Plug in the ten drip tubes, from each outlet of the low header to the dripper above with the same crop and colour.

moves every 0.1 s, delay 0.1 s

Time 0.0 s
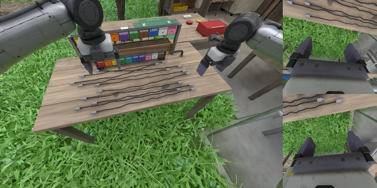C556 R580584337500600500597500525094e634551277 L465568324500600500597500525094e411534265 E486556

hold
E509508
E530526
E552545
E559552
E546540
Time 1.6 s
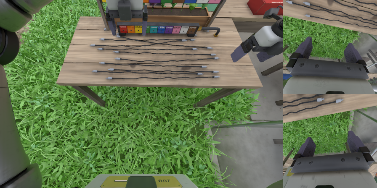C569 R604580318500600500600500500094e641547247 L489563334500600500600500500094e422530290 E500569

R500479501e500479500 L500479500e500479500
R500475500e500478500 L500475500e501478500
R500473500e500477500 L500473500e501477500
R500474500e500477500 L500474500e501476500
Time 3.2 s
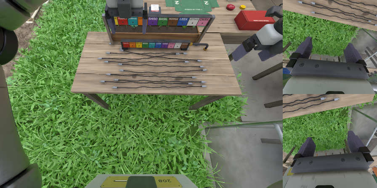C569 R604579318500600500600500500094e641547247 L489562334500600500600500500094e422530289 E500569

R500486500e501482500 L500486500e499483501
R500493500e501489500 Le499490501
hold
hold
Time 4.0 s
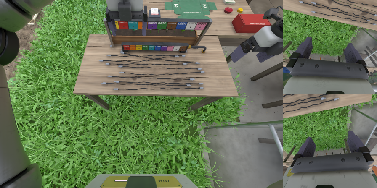C569 R604580318500600500600500500094e641547246 L489564334500600500600500500094e422530290 E500569

B511500500
B522500500
B534499500
B544499499
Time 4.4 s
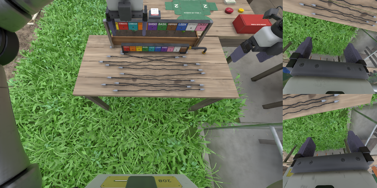C569 R604581318500600500600500500094e641547247 L489564334500600500600500500094e422530290 E500569

B552499499
B559499499
B564499500
B569499499
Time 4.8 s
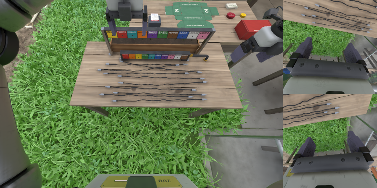C569 R604580318500600500600500500094e641547247 L489564334500600500600500500094e422530290 E500569

B571499499
B572499499
B570499500
B567499500
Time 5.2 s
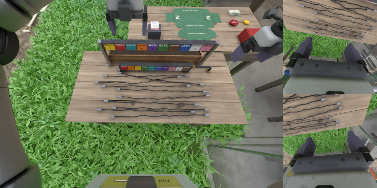C569 R604580318500600500600500500094e641547246 L489564334500600500600500500094e422530290 E500569

B562499499
B556499499
B549499499
B540500500
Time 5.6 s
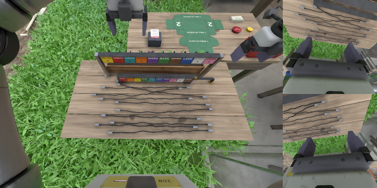C569 R604580318500600500600500500094e641547246 L489564334500600500600500500094e422530289 E500569

B530500500
B519500500
B509500500
hold
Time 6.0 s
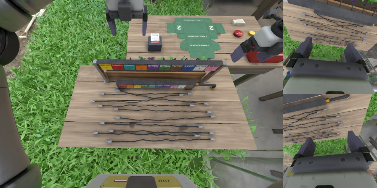C569 R604580318500600500600500500094e641547246 L489564334500600500600500500094e422530289 E500569

hold
hold
hold
hold
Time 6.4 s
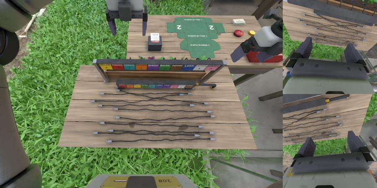C569 R604580318500600500600500500094e641547246 L489564334500600500600500500094e422530290 E500569

hold
R501508499500504500460 L491504492500499500500
R501517498500509500460 L480508483500498500500
R501529497500514500460 L467513473500496500500
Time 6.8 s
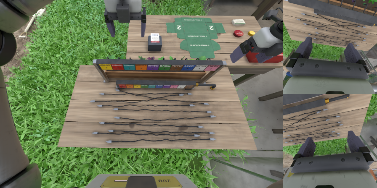C569 R605583318500600500600500494088e642548246 L486565330500600500600500501094e416531288 E500569

R502536496500517500460 L460515467500496500500
R503539496500519500460 L456517464500495500500e447506478
R503539496500519500460 L455517463499495500500e448507475
R502539497500519500463 L455517462499495500500e451509473
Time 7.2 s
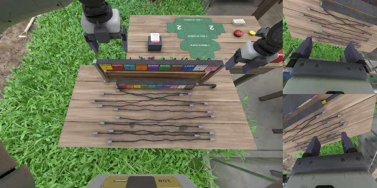C569 R606599316500600500595500469052e643554244 L469572316500600501600500508094e396534280 E500569

R503539496500520500500 L456517463499495500500e452511470
R503539496500520500500 L455517463499495500500
R503539496500519500500 L454517464499495500460
R503539497500519500500 L453518467499495500460
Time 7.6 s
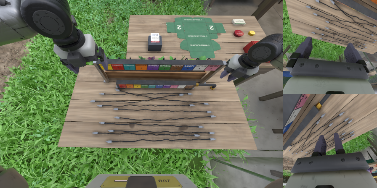C569 R607615315500600500583499444024e644559243 L450579301500600500599499515094e376539267 E500569

R503538496501519500500e500509501 L452519470500495501460
R503538496501520500500e500508501 L450520473500495501500
R503539496500519500500e499508503 L449520475500495500460
R502540496500519500500 L447520479499495500460
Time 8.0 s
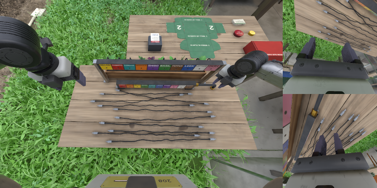C569 R608631313500600500564500423024e644562244 L430587290500600501598500522068e360548248 E500569

R502539496500519500500 L447520482499495500460
R503538496500520500500 L447521484499496500466
R504538496500520500500 L446521484500496501500
R505537495500519500500 L446521485500495501500
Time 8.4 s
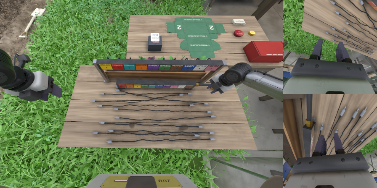C569 R609647312500600500539499408024e643567246 L408596283500600500596500528032e350559225 E500569

R505537493501519500500 L447521485500495501500
R507535490501519500500e499509501 L456517488500496500500
R510533487500519500500 L467512491500497500500
R513530485500519500500 L483507496
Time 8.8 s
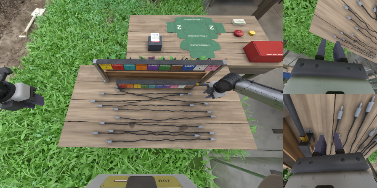C569 R612662308500600500513500401024e643572246 L389603277501600500594499534025e348566208 E500569

R514528482500519500500 L494503499
R513522483500516500500
R510516487500511500500
R505508493500506500500
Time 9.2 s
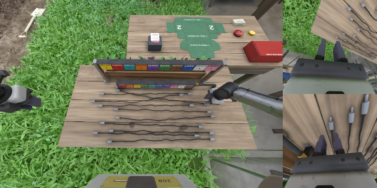C569 R617672301500600500490500400024e644575243 L388604277500600500594500534025e348566206 E500569

R502503497
hold
hold
R500510501500501500500
R500521501500503500500
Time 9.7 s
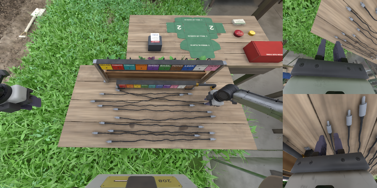C569 R618673300500600500488500401024e644576243 L388603277500600500594500534025e348566206 E500569

R500528501
R499525501
R500516500
hold
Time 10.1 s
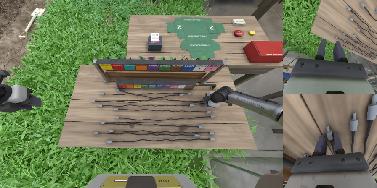C569 R618683301500600499486499401024e641581247 L388603277500600500594500534025e348566206 E500569

hold
R500499500501500500475
R500500500
hold
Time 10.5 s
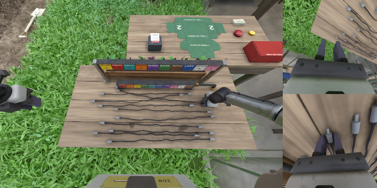C569 R618684301500600500486500401024e642581247 L388603277500600500594500534025e348566206 E500569

hold
hold
hold
hold
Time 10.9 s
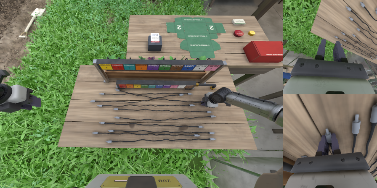C569 R618684301500600500486500401012e642581247 L388603277500600500594500534025e348566206 E500569

hold
R499488500e502492499
R496478501500498500500
R486479506500491500500
R476488509499485500500
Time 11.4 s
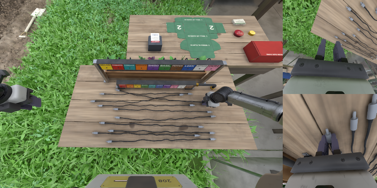C569 R617678301500600501488501401012e642578246 L388604277500600500594500534025e348566206 E500569

R468495512499482500500
R467498512500481500500
R469500511500480500500
R469500510500480500500e486501522
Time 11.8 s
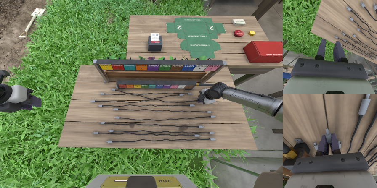C569 R604676306500600500514500401012e638579253 L388604277500600500594500534025e348566206 E500569

R468500509500481501500e486501521
R467499508500481501500e486501520
R468499505500481500500e487502517
R468499504500481500500e485501519
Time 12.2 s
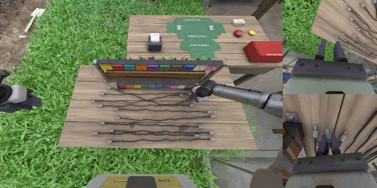C569 R591676309500600500541500409012e632579262 L388603277500600500594500534025e348566206 E500569

R467500503500481500500
R467500502500481500500
R467500501500481500500
R467501500500481500500
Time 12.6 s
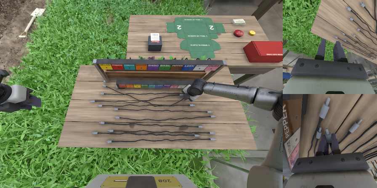C569 R578675310500600500564500423012e626580269 L388603277500600500594500534025e348566206 E500569

R466500500500480500500
R466500500500480500500e480500518
R467500501500481500500e479500518
R467500501500481500500e478500518
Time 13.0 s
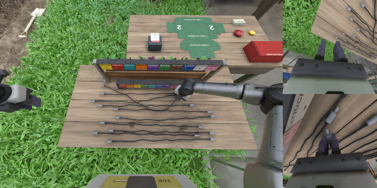C569 R564676310500600500583500445012e618581276 L388604277500600500594500534025e348566206 E500569

R467500501500481501500
R467499501500481501500
R467498501500481500500
R467497503500481500500
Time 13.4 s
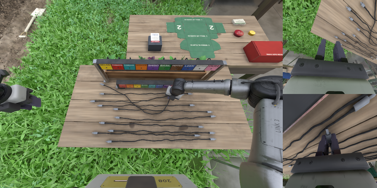C569 R550676311500600500595500469012e609581283 L388603277500600500594500534025e348566206 E500569

R467495506500481500500e473497516
R469494509500482500500
R475495515500487500500
R483498518500493500500
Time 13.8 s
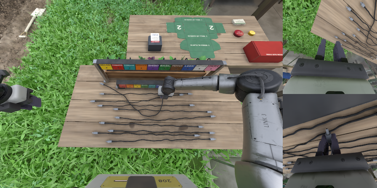C569 R537674313500600500600500495012e598581289 L388604277500600500594500534025e348566206 E500569

R492499513
hold
R500500500
hold
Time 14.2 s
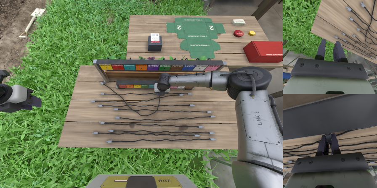C569 R534674318500600500600500499012e595582290 L388604277500600500594500534025e348566206 E500569

hold
hold
hold
R500499503499500500500
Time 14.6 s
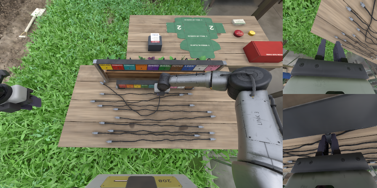C569 R534674318500600500600500499012e595582290 L388604277500600500594500534025e348566206 E500569

R500498507
R500498512499500500500
R501499515
R501499517
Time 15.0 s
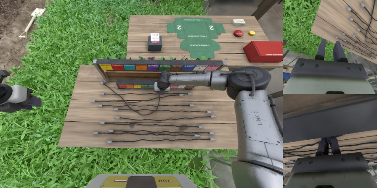C569 R534673321500600498600500499012e594582290 L388604277500600500594500534025e348566206 E500569

R501497523502500500500
R500494523
R500494519
R500493518
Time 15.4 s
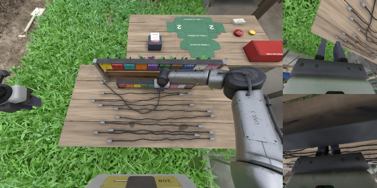C569 R534673325500600497600500499012e592582291 L388604277500600500594500534025e348566207 E500569

R500494517
R500496508e502495500
R500498498e505495499
R500498496502500500500e504496499
